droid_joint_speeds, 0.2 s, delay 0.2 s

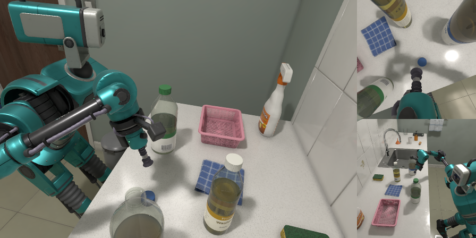R joints 143 71 -86 111 -88 96 58, 417 -267 133, 37 -3 -93, -28 -96 -8, 40. Torso joints 366. Camera 532 -581 470, -14 83 -54, 97 21 7

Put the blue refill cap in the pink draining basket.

[-0.16, 0.04, -0.43, 0.06, -0.12, -0.36, 0.03, 1.00, 0.002]
